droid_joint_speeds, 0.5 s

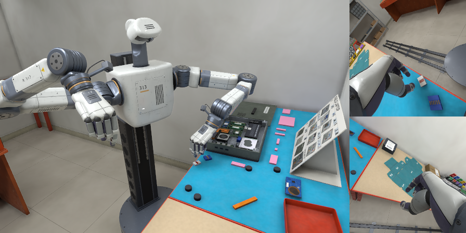R joints 148 77 -116 117 97 -79 29, 460 -340 337, 0 0 -100, 98 18 0, 15, tips 15 25 125, 15 68 125, 6 43 74, -10 41 66, -22 39 60. L joints 78 50 -90 124 96 -53 -29, 374 66 67, -1 -1 -100, 12 99 -1, 9, tips 15 -30 124, 15 -64 125, 6 -43 74, -10 -40 66, -22 -39 60. Torso joints 633. Base. Camera 991 -495 628, -74 53 -41, 60 80 -5

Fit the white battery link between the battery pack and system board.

[0.00, 0.00, 0.00, 0.00, 0.00, 0.00, 0.00, 0.84, 0.000, 0.000, 0.000, 0.000, 0.000, 0.000, 0.000, 0.000, 0.000, 0.000, 0.000, 0.000, 0.000, 0.000, 0.000, -0.14, 0.02, -0.13, 0.04, -0.23, 0.14, 0.03, 0.90, 0.000, 0.000, 0.000, 0.000, 0.000, 0.000, 0.000, 0.000, 0.000, 0.000, 0.000, 0.000, 0.000, 0.000, 0.000, 0.000, 0.000, 0.000, 0.000]
